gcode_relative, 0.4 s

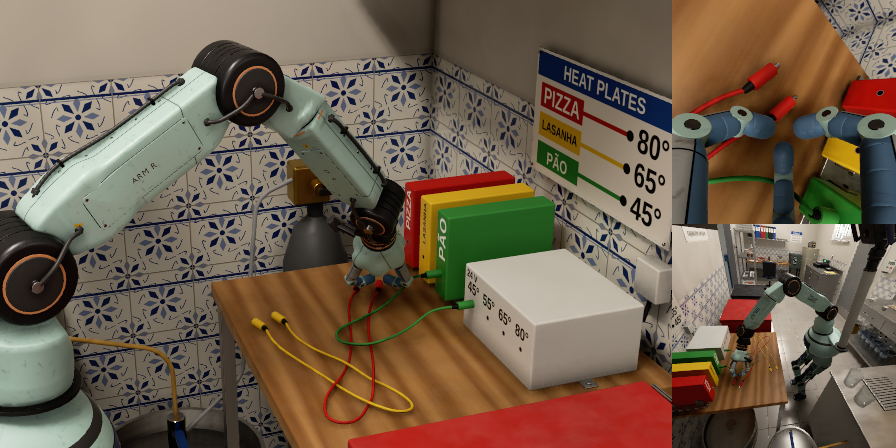R 586 317 38, 24 59 -77, 95 4 32, 18, tips 0 -17 133, 15 9 133, -15 8 133. Base. Camera -13 -1258 817, 29 88 -37, 95 -31 0

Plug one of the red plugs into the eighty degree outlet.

G91 G1 X5.0 Y12.8 Z-19.4 A-0.1 B0.0 C-1.0 S17.7
M100 (middle) 1.3 0.0 0.4
